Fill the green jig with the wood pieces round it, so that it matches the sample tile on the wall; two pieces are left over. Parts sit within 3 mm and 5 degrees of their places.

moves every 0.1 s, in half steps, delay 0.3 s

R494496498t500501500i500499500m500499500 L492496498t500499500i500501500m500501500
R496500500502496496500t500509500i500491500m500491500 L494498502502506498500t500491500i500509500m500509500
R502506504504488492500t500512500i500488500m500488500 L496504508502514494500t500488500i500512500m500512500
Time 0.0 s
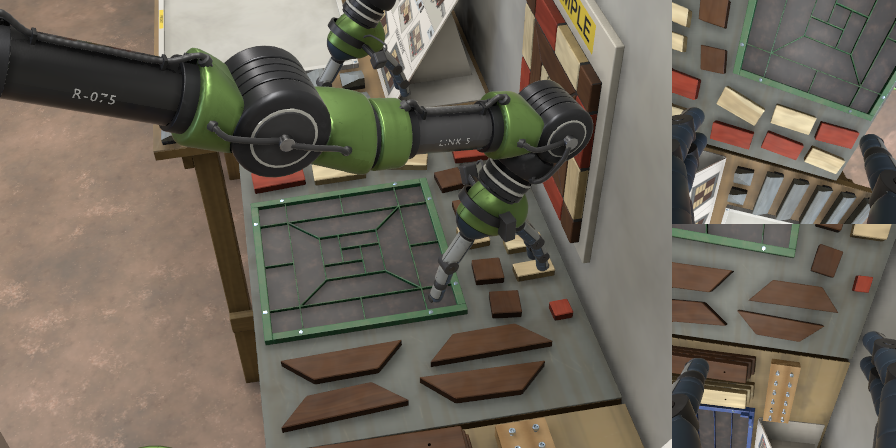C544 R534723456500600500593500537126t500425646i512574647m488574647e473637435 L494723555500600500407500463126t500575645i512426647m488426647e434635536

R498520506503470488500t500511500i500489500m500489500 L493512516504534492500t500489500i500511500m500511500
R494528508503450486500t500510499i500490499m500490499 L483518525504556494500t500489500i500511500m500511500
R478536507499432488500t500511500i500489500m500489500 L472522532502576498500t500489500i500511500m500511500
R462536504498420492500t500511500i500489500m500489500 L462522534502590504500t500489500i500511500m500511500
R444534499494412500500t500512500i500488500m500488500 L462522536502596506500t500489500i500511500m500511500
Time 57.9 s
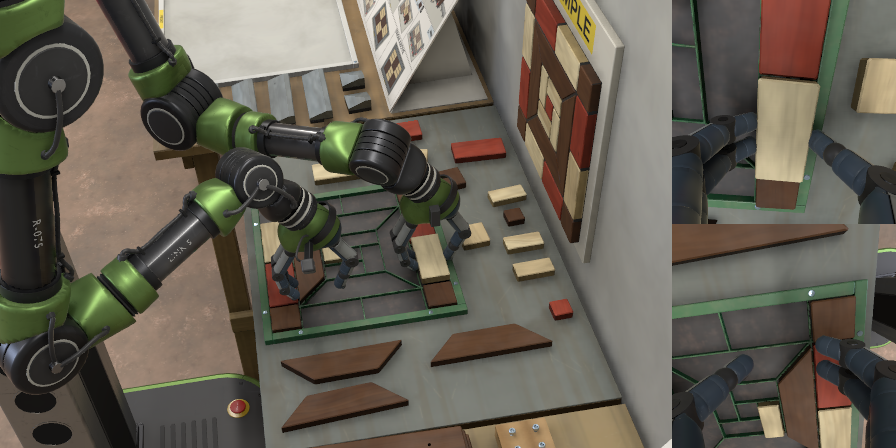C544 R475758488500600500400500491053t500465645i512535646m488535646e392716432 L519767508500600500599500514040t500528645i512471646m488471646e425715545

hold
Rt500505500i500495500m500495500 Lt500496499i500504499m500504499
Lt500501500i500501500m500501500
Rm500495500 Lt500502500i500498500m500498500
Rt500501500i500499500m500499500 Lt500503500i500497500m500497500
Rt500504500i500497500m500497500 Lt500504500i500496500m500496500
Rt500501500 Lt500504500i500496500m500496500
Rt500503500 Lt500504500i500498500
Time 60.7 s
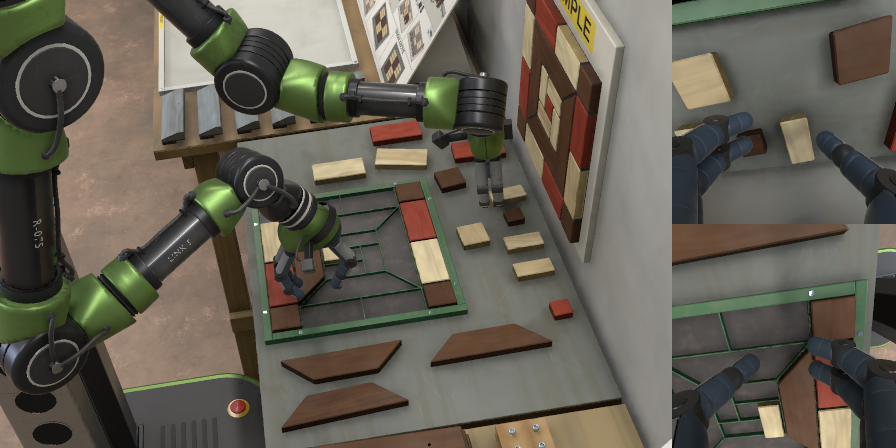C544 R475758488500600500400500491040t500471645i512528646m488528646e392716431 L548762543511599501504499600053t500536645i512466646m488466647e457698545

L498498500
L498498500500500500500
hold
L500502498500492500500t500496500i500505500m500505500
L502508492500478500500
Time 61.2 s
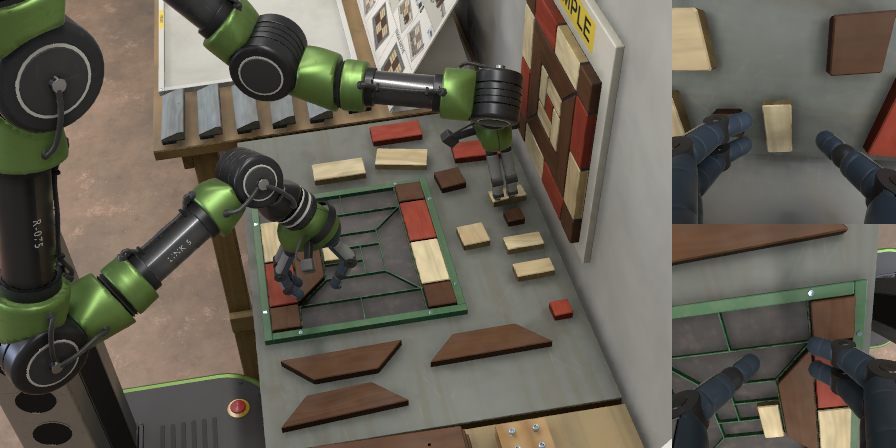C544 R475758488500600500400500491040t500471645i512528646m488528646e392716431 L550762546513599502490500599053t500536645i512466646m488466647e461694545

L503516488500474500500t500496500m500505500
L502524492500482500500t500496500i500504500m500504500
L500530496i500502500
L496530500
L498522500t500498500i500502500m500502500
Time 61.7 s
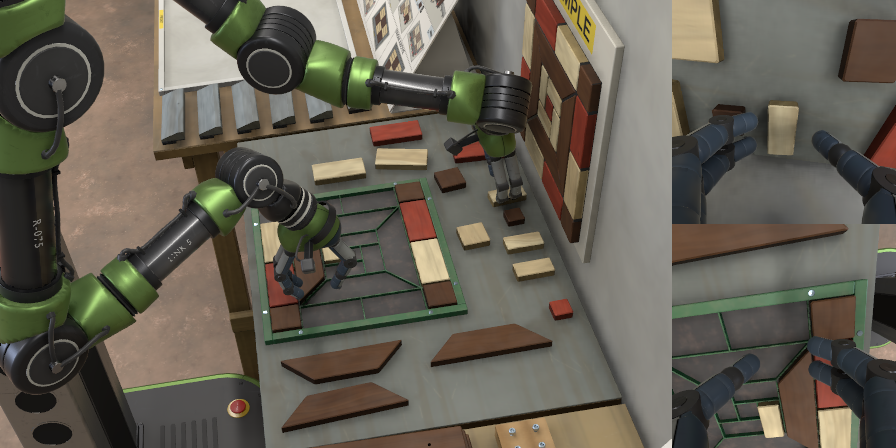C544 R475758488500600500400500491040t500471645i512528646m488528646e392716431 L551765545513599503478500597044t500532645i512470646m488470647e466689544

L496512502t500494499i500505499m500505499
Lt500491498i500507498m500508498
Lt500501500i500499500m500499500
Lt500504501i500497501
Li500495502
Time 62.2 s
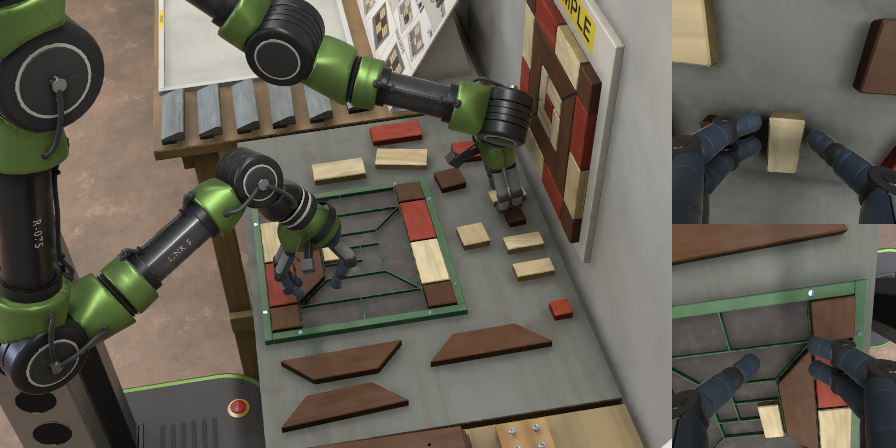C544 R475758488500600500400500491040t500471645i512528646m488528646e392716431 L551770545512599503477500597036t500527645i512473646m488474646e468686543

Lt500497501i500502502m500504501
Li500503501m500504500
Li500504501m500505500
Lt500495500i500505500m500505500
Lt500495500i500505500m500505500
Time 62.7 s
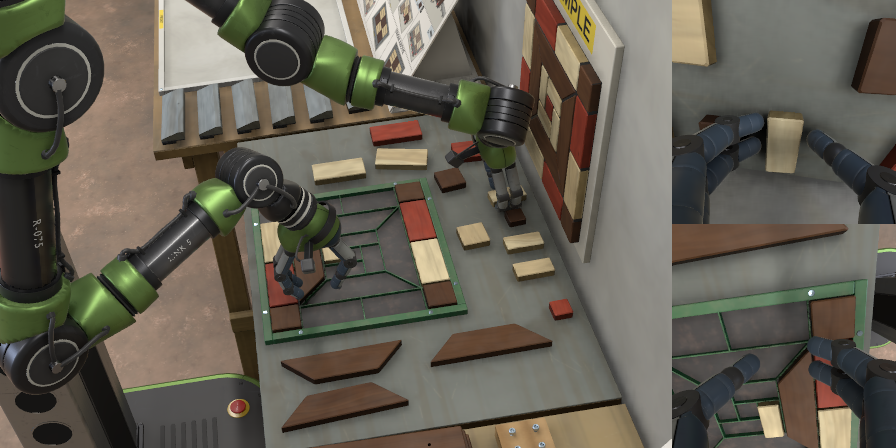C544 R475758488500600500400500491040t500471645i512528646m488528646e392716431 L551769545512599503477500597033t500526645i512475647m488476647e468686543

Lt500495500i500505500m500505500
Lt500501500i500505500m500500499
L496502502t500497499i500502499m500503499
Lt500493497i500504498m500505498
Lt500489496i500506498m500508498
L496492502i500507498m500508498
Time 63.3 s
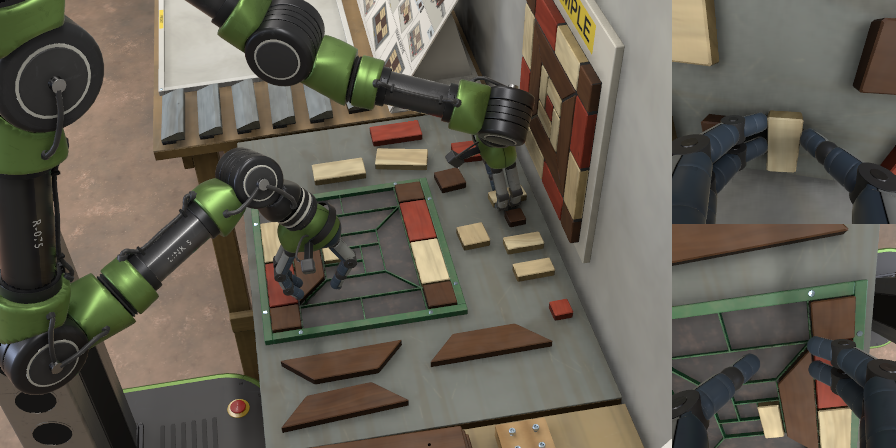C544 R475758488500600500400500491040t500471645i512528646m488528646e392716431 L551769544512599503477500597026t500523646i512479647m488479647e468686543

L496476502i500508498
R506498504500504500500 L492462504500494500500m500509497
R522498505500512498500 L482456509498488500500
R553496509502528498500 L469464520494472498500
R587496513502548496500 L456472530490454495500
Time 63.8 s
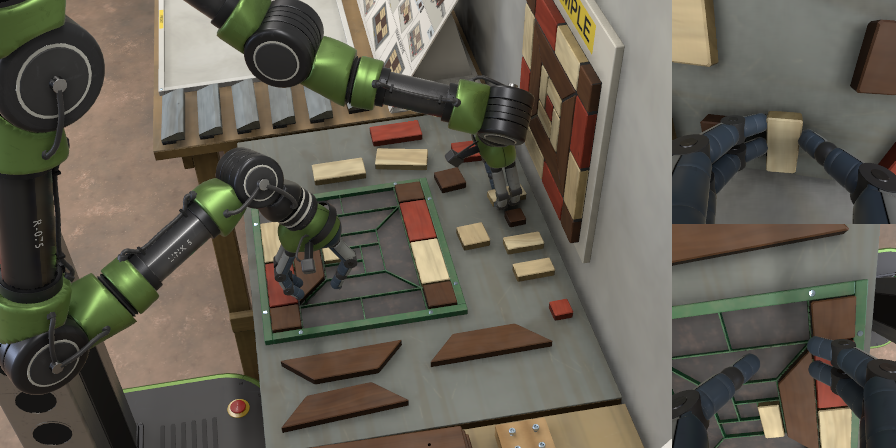C544 R475758488500600500400500491040t500471645i512528646m488528646e392716432 L551767545512599503477500597024t500520645i512479646m488480647e467689544

R621496520502564494500 L456484534485436487500
R642496524502576494500 L470492530479426475500
R652496526504582494500 L485498521472424467500
R652498526504582492500 L495502512466424464500
R645502522504578492500 L496502504462424466500
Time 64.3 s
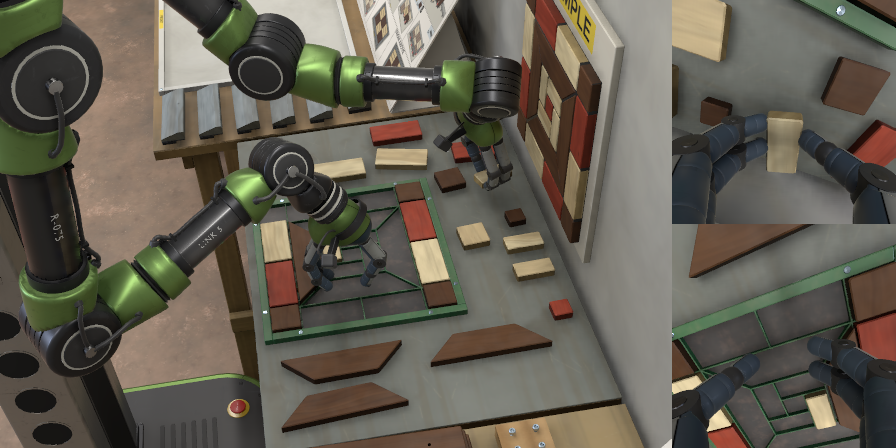C544 R492758491503600501403502523040t500471645i512528646m488528646e409720446 L544761550518598501447509585024t500520645i512479646m488480646e457698549

R633504521504572494500 L492500496458422470500
R623506517506566494500 L483496489455422478500
R613508516506562494500 L471494482453422488500
R603510515506556494500 L461492474452422497500
R593510515506552496500 L448490469452420507500
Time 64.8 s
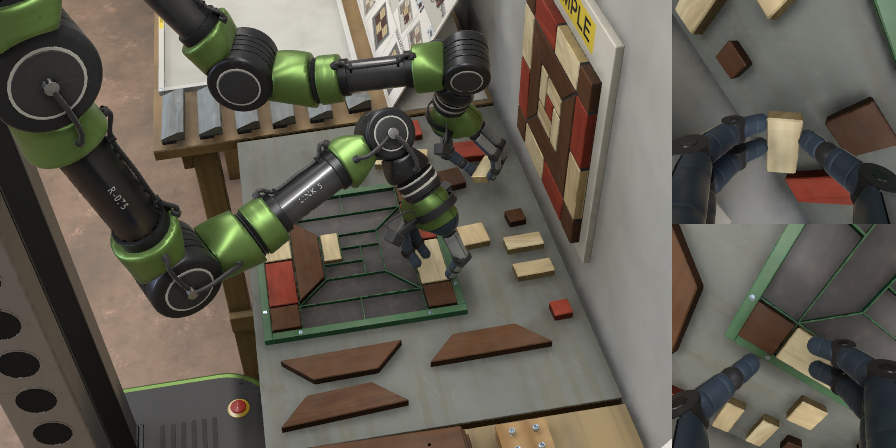C544 R523759496507600502430504571040t500471645i512528646m488528646e434717462 L544761551542590494418541540024t500520645i512479646m488480646e448706554

R583508514506546496500 L440490463455420514500
R573506512504540496500 L432490458457420522500
R559506509504532498500 L425492454461422528500
R540504504504522498500 L419496452466422536500
R522500503502514498500 L413498453474422543500
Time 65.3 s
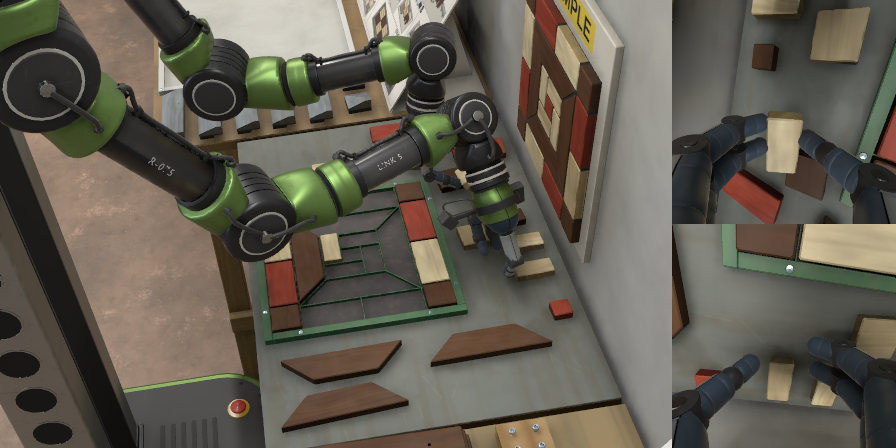C544 R548761500511599502470502595040t500471645i512528646m488528646e462702476 L533759545548588492417542463024t500520645i512479646m488480646e434713558

R508498500 L405502455481424549500
L400502457487426553500
L396506460493426556500
L402508461499426552500
L416512460504426546500
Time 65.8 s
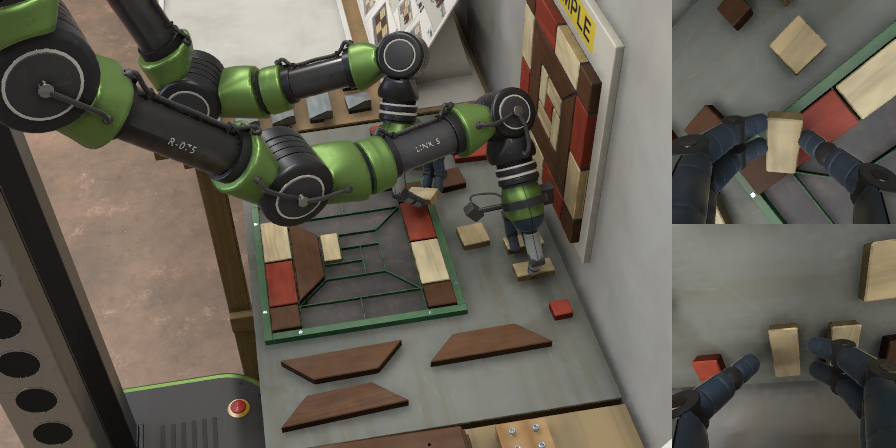C544 R556762501513599502484500599040t500471645i512528646m488528646e469696478 L516759535526596495445511417024t500520645i512479646m488480646e426716557

L440514465506434534500
L464510472503448520500
L483506481502466508500
L493502490500482502500
hold
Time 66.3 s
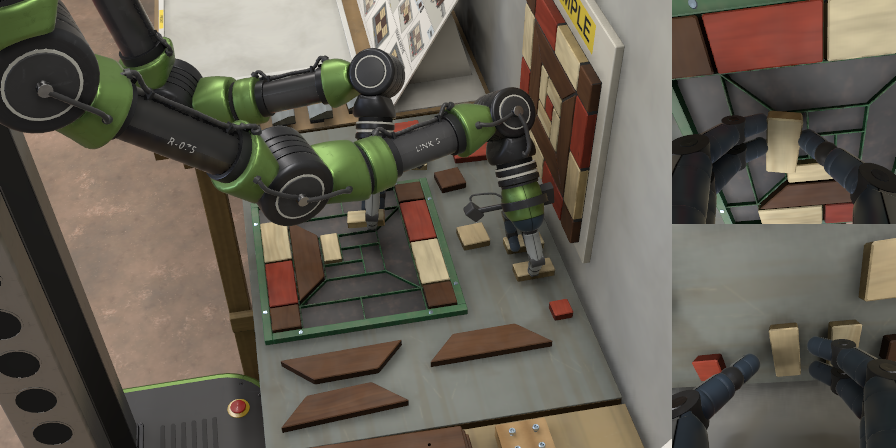C544 R556762501513599502484501599040t500471645i512528646m488528646e469696478 L495762526489599499502499400024t500520645i512479646m488480646e415719556

hold
hold
hold
hold
hold
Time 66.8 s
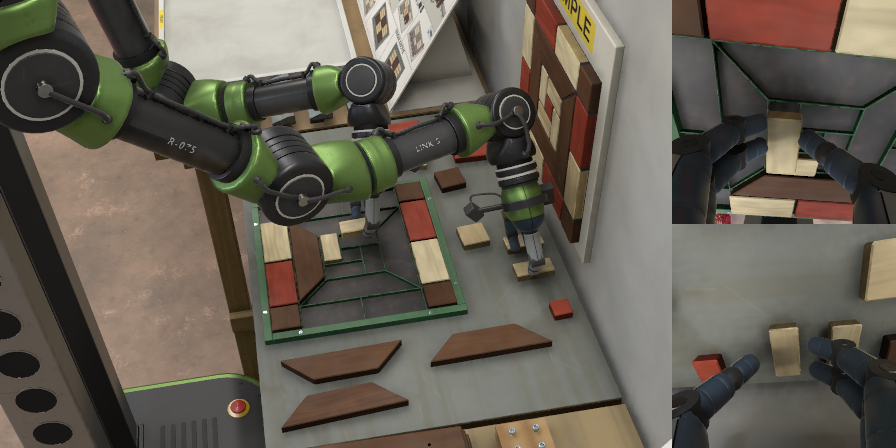C544 R556762501513599502484501599040t500471645i512528646m488528646e469696478 L494762524487599498514499401024t500520645i512479646m488480646e414719556

hold
R498512500500498500500 L494506500502500492500
R496528502 L490514501503502484500
R496536500 L490520499503502484500
R496532500 L494520498
R498522500 L498520498
L500516500
hold
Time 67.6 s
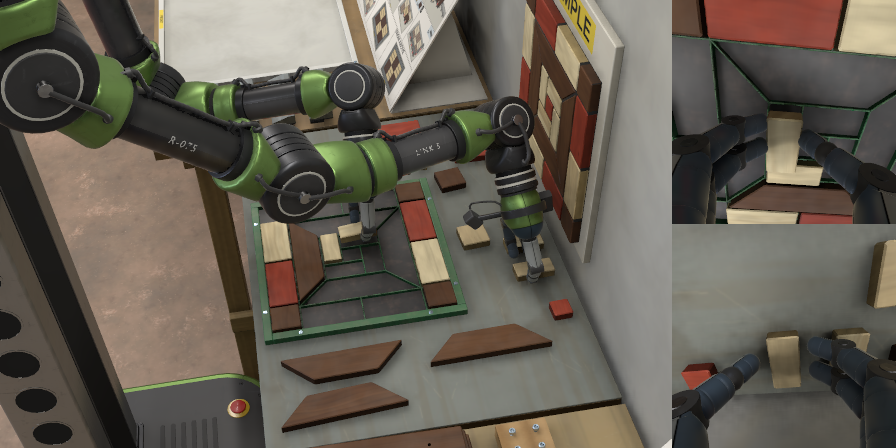C544 R556768501513599502483501599040t500471645i512528646m488528646e470695479 L493765524495600499513500401024t500520645i512479646m488480646e408720557

R498498498 L498502500
hold
hold
hold
Rt500505500i500496500m500495500 Lt500496499i500504499m500504499
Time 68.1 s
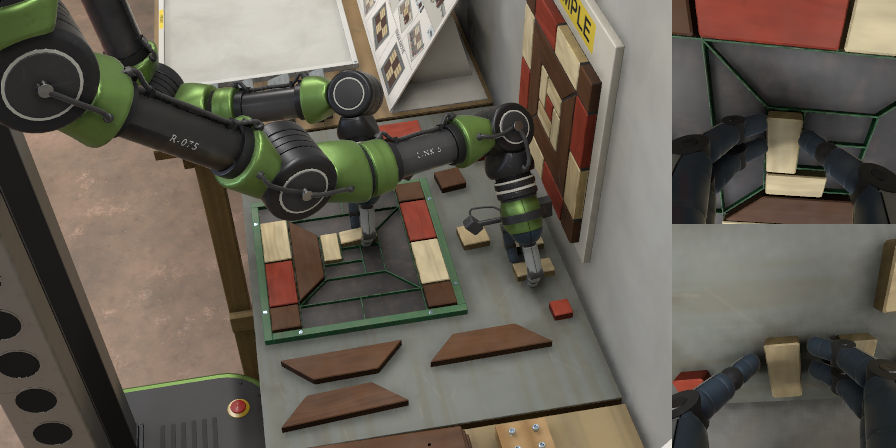C544 R556769501513599502483500599040t500471645i512528646m488528646e470694479 L493768524495600499513500401024t500520645i512479646m488480646e408720557

Lt500501500i500501500m500501500
Ri500496500 Lt500501500i500498500m500498500
Rt500504500i500496500m500495500 Lt500502500i500497500m500497500
Rt500504500i500496500m500495500 Lt500503500i500496500m500496500
Rt500504500i500496500m500495500 Lt500508500i500492500m500492500
Rt500504500i500496500m500495500 Lt500513500i500488500m500487500
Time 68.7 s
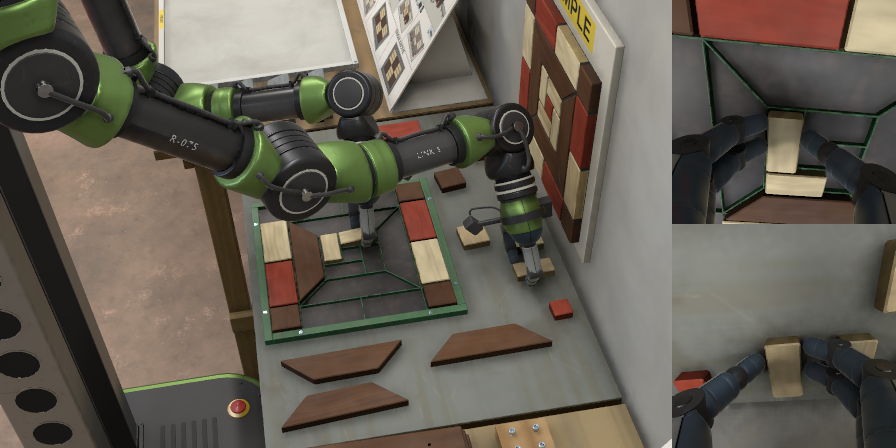C544 R556769501513599502483501599032t500475645i512524646m488524646e470694479 L493768524495600499513500401027t500522645i512478646m488479647e408720557

Rt500499500i500499500m500501500
Rt500503499i500498499m500497499 Lt500508500i500493500
Rt500507498i500495499m500494498
Rt500511496i500494498m500492497
Ri500494498
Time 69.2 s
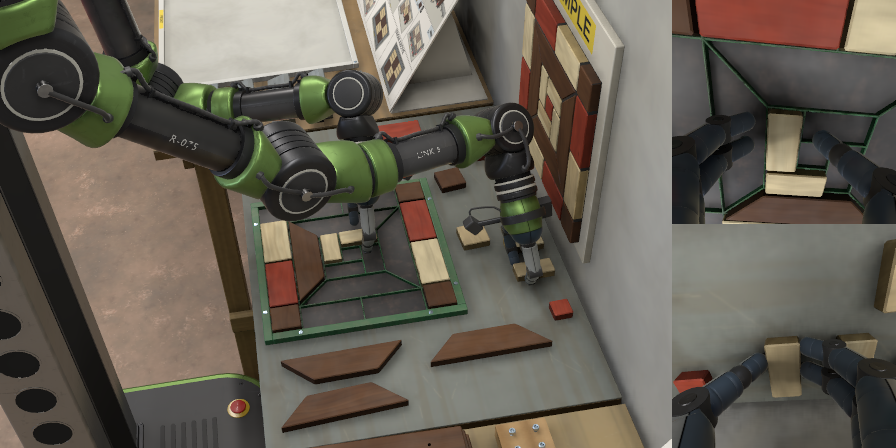C544 R556769501513599502483501599027t500477646i512521647m488521647e470694479 L493768524495600499513500401052t500535645i512466646m488465647e408720557

R498490500i500493498m500492498 L498492498
R498474500 L498482498
R494462500500496500500t500508498i500492498 L504472506
R488460499500492500500m500491497 L517470519
R476466501500484500500 L538472544500500496500
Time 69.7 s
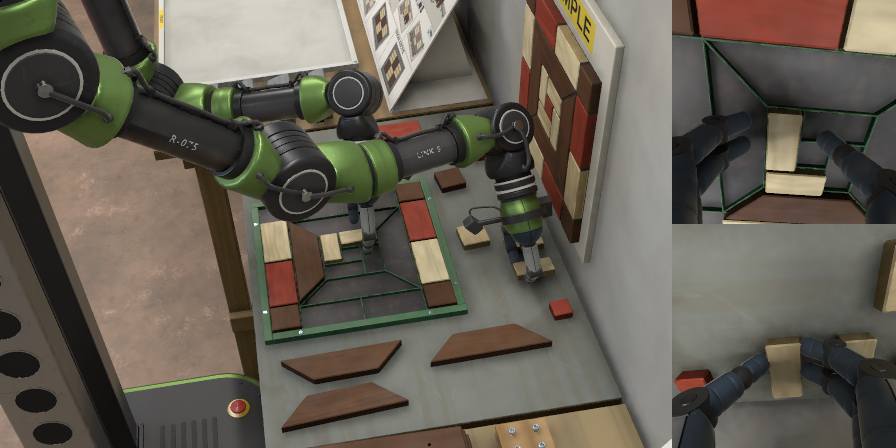C544 R556768501513599502483501599024t500480645i512521646m488521647e470695479 L493766524496600499513500401055t500537645i512465646m488464646e408720557

R462476504500474502500 L566478575502502494500
R446484507498460502500 L588484601502502492500
R430492508498448504500 L606488618502502492500
R414496509498438504500 L615492628501502490500
R404496511498432504500 L617496632503504490500
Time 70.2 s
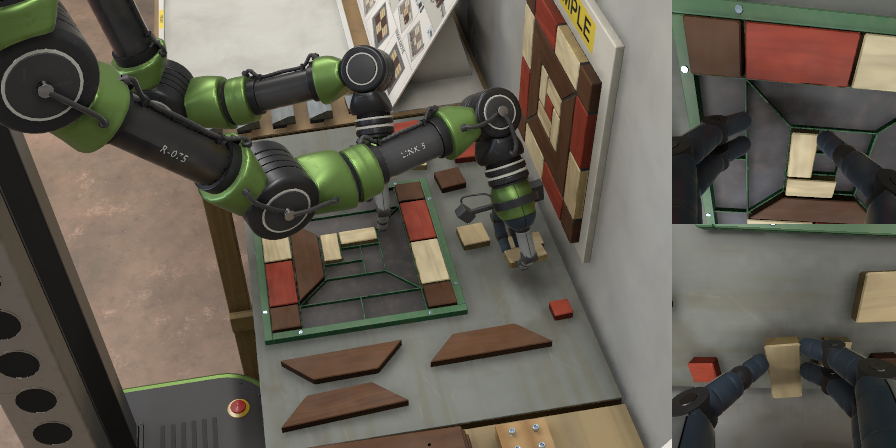C544 R550761502512599504468500595024t500479645i512520646m488520646e461702476 L504761536499600499512500401055t500537645i512465646m488464646e417718558

R394496512498424502500 L613502630503504490500
R389496514500418502500 L607506622503504490500
R382500512502414502500 L592506603501502490500
R378502513504412500500 L566504575502502492500
R380504512504412500500 L538502544
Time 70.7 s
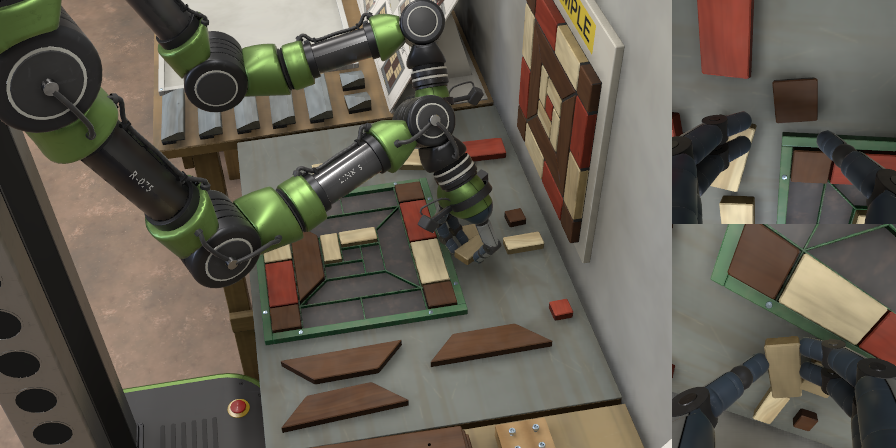C544 R531760505507600506427501569024t500479645i512520646m488520646e444713469 L527761563505600500510499400055t500537645i512465646m488464646e436712564

R384502512506414500500 L517500519
R400502511506426500500
R424506508506444500500
R452508505504466500500 L498500498
R478506503502484500500
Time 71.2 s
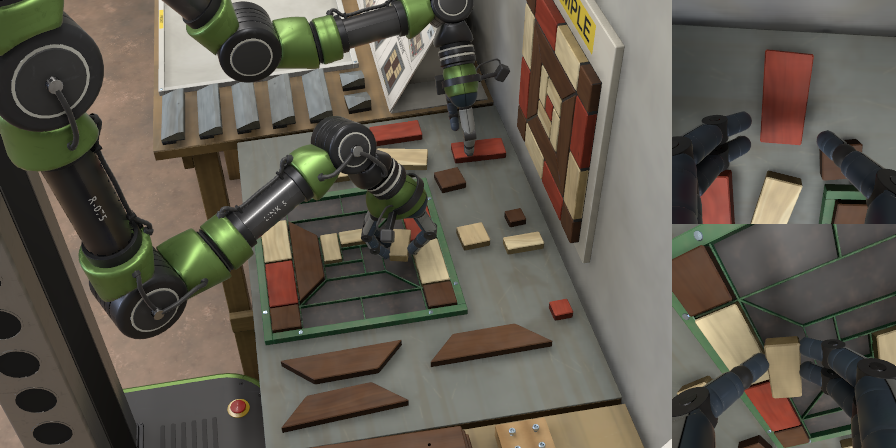C544 R502761508500599512400500502024t500479645i512520646m488520646e416720452 L539762576509600500509499400055t500537645i512465646m488464646e449704572

R492502500
hold
hold
hold
hold
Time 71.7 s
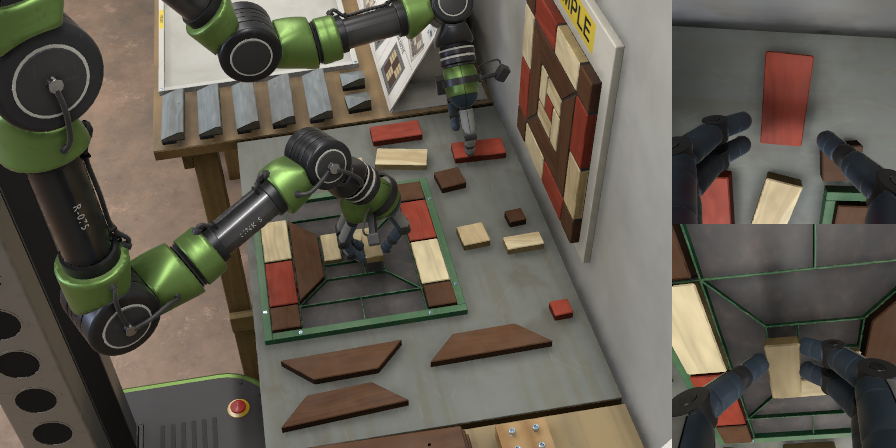C544 R496762509499599513401500487024t500479645i512520646m488520646e411720448 L539762576509600500509500400055t500537645i512465646m488464646e449704572

R498506502490498499500 L498514500
R498512506482498497500 L498530500
R498518506 L498540502
R500522504492500498500 L498536500
R498520500 L498522500
R498514498
R498508498
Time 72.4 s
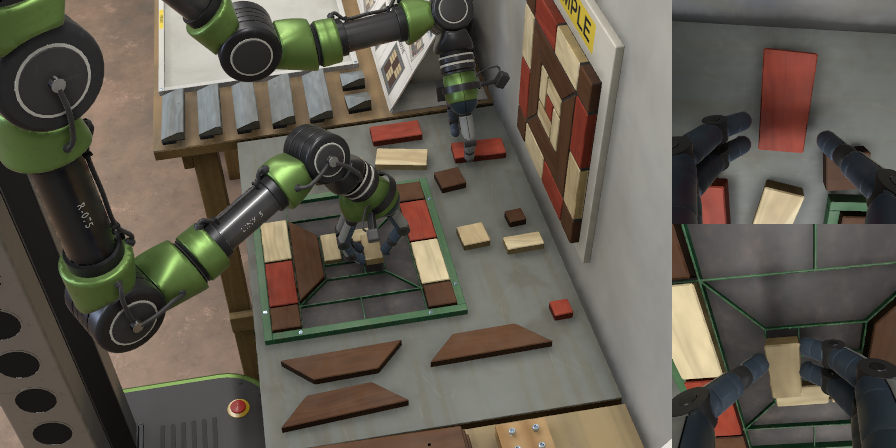C544 R496765510500600505401500486024t500479645i512520646m488520646e413720449 L539768576509600500509500400055t500537645i512465646m488464646e450703572

hold
hold
Rm500493499
hold
Rt500507498i500495498m500495499 Lt500496500i500504500m500504500
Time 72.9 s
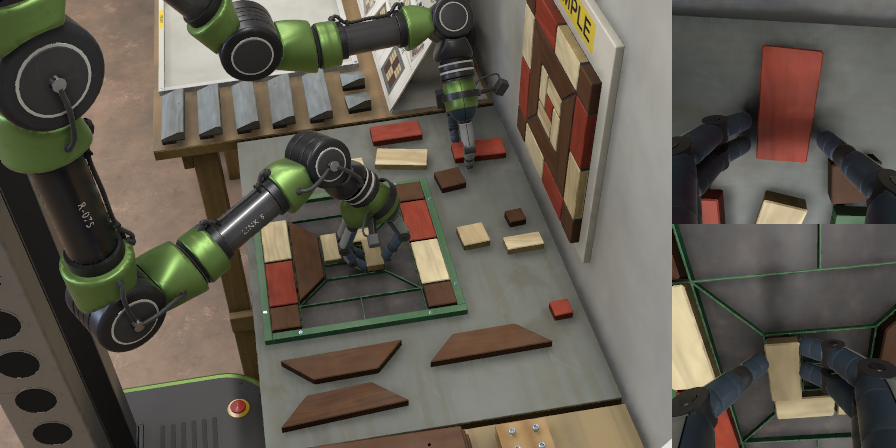C544 R496767510500600504401500486024t500479645i512520646m488519646e413720449 L539770576509600500509500400055t500537645i512465646m488464646e450703572

Rt500502499i500498499m500498499 Lt500495500i500505500m500505500
Rt500499500i500501500m500500499
Rt500498500i500502500m500502500 Lt500496500i500505500m500505500
Rt500497500i500503500m500503500 Lt500496500i500505500m500505500
Rt500496500i500504500m500504500 Lt500496500i500505500m500505500
Rt500488500i500512500m500512500 Lt500496500i500501500m500505500
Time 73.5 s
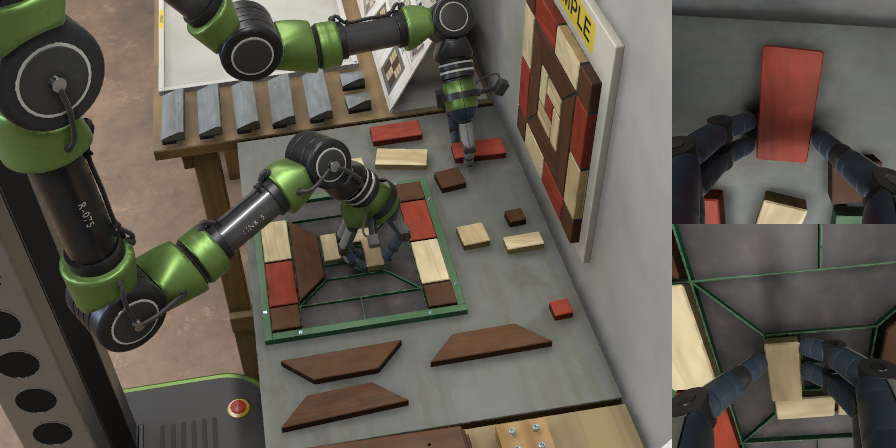C544 R496767510500600504401500486027t500477645i512522646m488521646e413720449 L539770576509600501509500400046t500532645i512469646m488469647e450703572

Rt500488500i500513500m500513500 Lt500499500i500501500m500501500
Ri500510500 Lt500495499i500504499m500503499
Rt500495500 Lt500492498i500507498m500506498
Ri500502500 Lt500490497i500508498m500507498
Lm500508499
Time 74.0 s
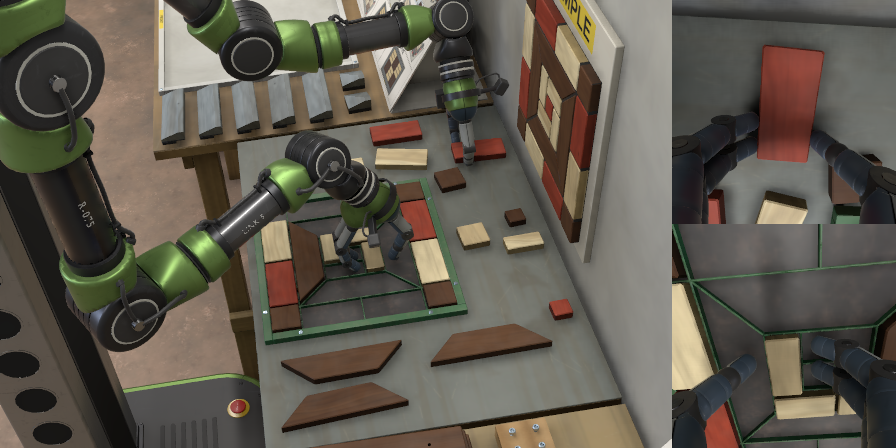C544 R496767510500600504401500486049t500466645i512533647m488532646e413720449 L539769576509600501509500400042t500530645i512471647m488471647e450703572

R498496498 L498496498i500508499
R498486498 L498482498t500491498
R498476496500502500500 L498466496m500508498
R495470486500510500500 L493458484
R490472468500520502500 L482458467
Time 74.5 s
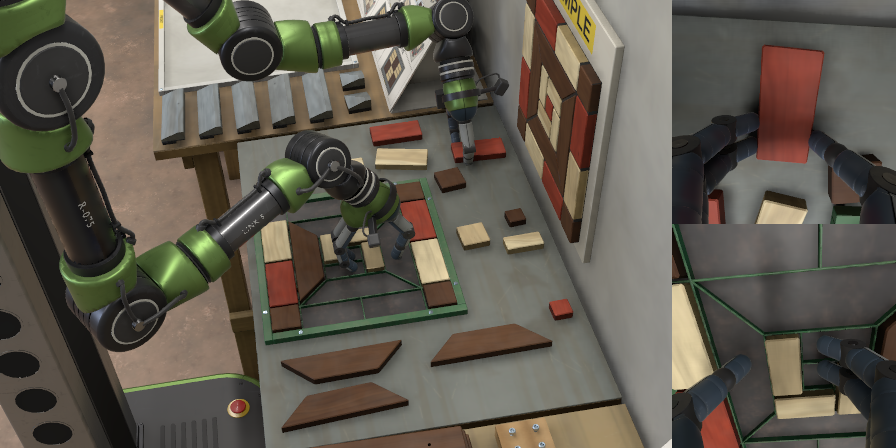C544 R496767510500600504401500486055t500463645i512536646m488535646e413720449 L539769576509600500509500400040t500529645i512472647m488472647e449704572

R485478437498540502500 L466464432
R481482407498558502500 L451470398
R476488381496574502500 L437478369500498500500
R473490367496582502500 L430484352
R471494361496588502500 L426492344500496500500
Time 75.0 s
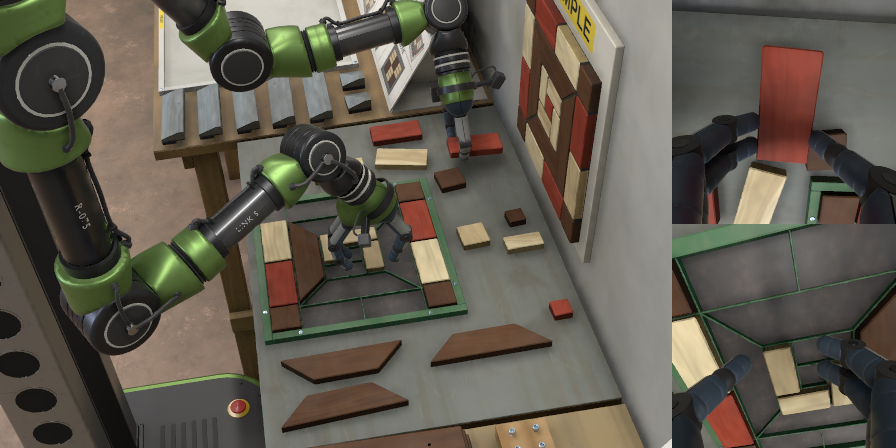C544 R495761502499600504400499503055t500463645i512536646m488535646e411720448 L536761568509600501509500400040t500529645i512472647m488472646e446706569

R473496361496590502500 L426498344
R473500361494590502500 L426500344
R473504363494590502500 L426500344498498500500
R471508365494586500500 L424500344
R473508375494580500500 L424502346498496500500
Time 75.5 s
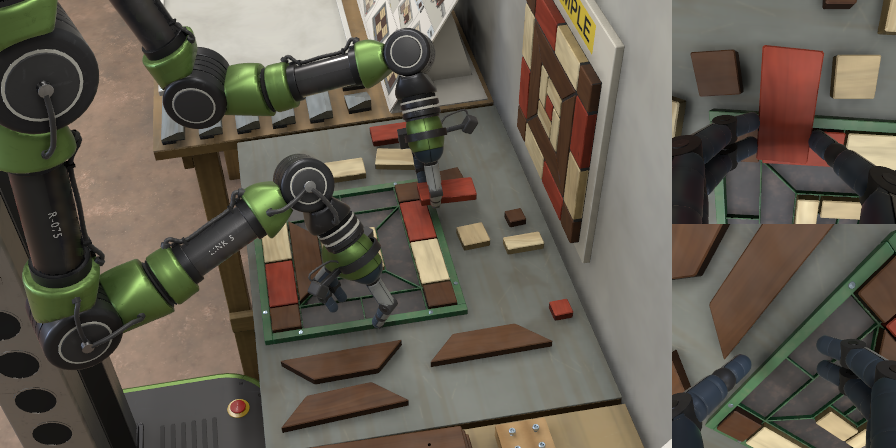C544 R489760472500600503422498563055t500463645i512536646m488535646e401719443 L520759535509600502511501401040t500529645i512472647m488472646e429715558

R479506399496564500500 L428508352
R484504429496548500500 L433514361
R492504460498526500500 L446514389
L462512422498498500500
L478506459
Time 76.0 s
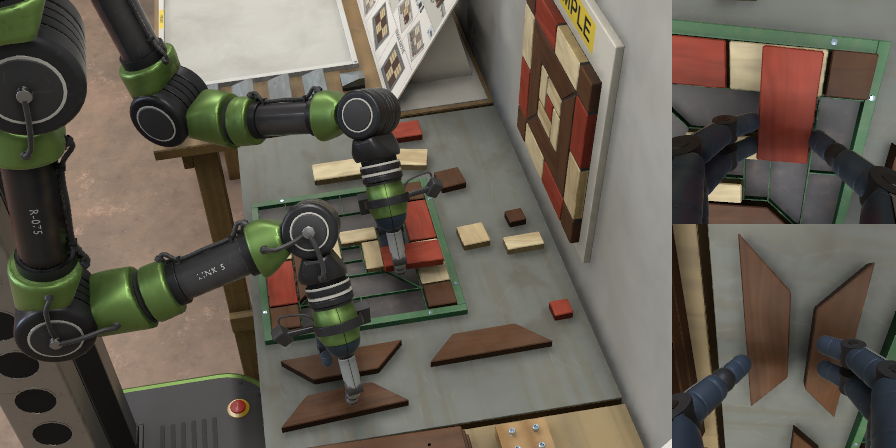C544 R483761444501600501475499597055t500463645i512536646m488535646e395718446 L502760497509600502513501401040t500529645i512472647m488472646e418718549

hold
R498498502498500500500
L498498500
hold
hold
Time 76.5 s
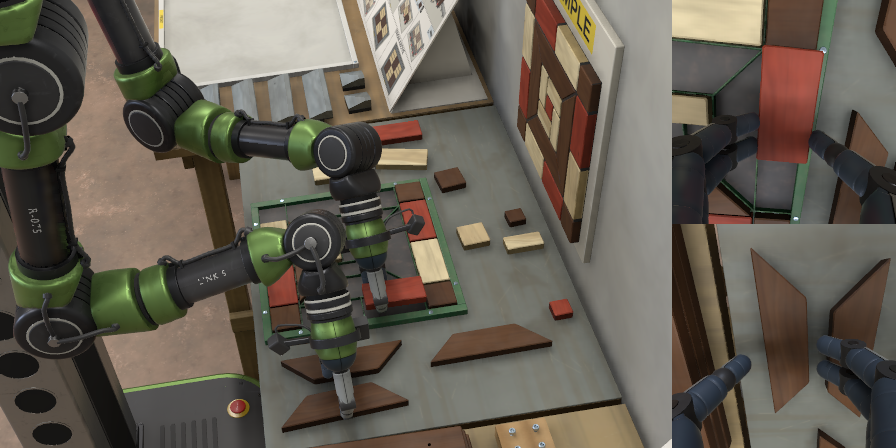C544 R483762442500600500480500598055t500463645i512536646m488535646e395718447 L497762486509600502514500401040t500529645i512472647m488472646e417718547

hold
hold
hold
R498500502
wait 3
R498514502 L498506504
R498528504500502500500 L498512506500502500500
R496538504 L498518506
R498536504 L498520504
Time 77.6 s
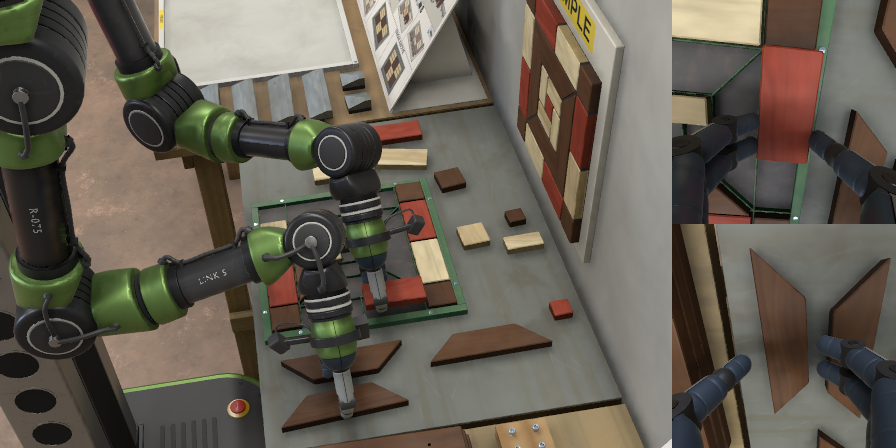C544 R483763442500600500480500598055t500463645i512536646m488535646e395718447 L497762486509600501514500401040t500529645i512472647m488472646e417718547

R498524502 L498518502
L498512500
L498506500
hold
hold
